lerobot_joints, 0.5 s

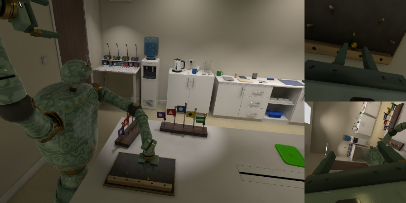R joints 153 42 -35 62 -94 126 -154, 207 -247 894, 25 95 -21, 46 -31 -84, 110. L joints 86 -4 -101 58 112 -96 6, 518 -29 83, 0 10 -100, 100 3 0, 37. Torso joints 309. Base. Camera 682 -847 901, -17 90 -40, 98 20 3
{"right_j1.pos": 153.2, "right_j2.pos": 41.8, "right_j3.pos": -35.3, "right_j4.pos": 61.6, "right_j5.pos": -94.3, "right_j6.pos": 126.5, "right_j7.pos": -154.4, "right_grip.pos": 100, "left_j1.pos": 86.0, "left_j2.pos": -4.3, "left_j3.pos": -101.2, "left_j4.pos": 58.2, "left_j5.pos": 111.5, "left_j6.pos": -95.8, "left_j7.pos": 5.5, "left_grip.pos": 33, "t1.pos": 309.3, "forward.pos": 0.0, "left.pos": 0.0, "turn_left.pos": 0.0}

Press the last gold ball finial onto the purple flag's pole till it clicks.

{"right_j1.pos": 153.2, "right_j2.pos": 41.9, "right_j3.pos": -35.3, "right_j4.pos": 61.6, "right_j5.pos": -94.3, "right_j6.pos": 126.5, "right_j7.pos": -154.4, "right_grip.pos": 100, "left_j1.pos": 84.4, "left_j2.pos": -7.5, "left_j3.pos": -101.4, "left_j4.pos": 53.4, "left_j5.pos": 110.5, "left_j6.pos": -94.4, "left_j7.pos": 6.8, "left_grip.pos": 33, "t1.pos": 309.2, "forward.pos": 0.0, "left.pos": -0.1, "turn_left.pos": 0.0}
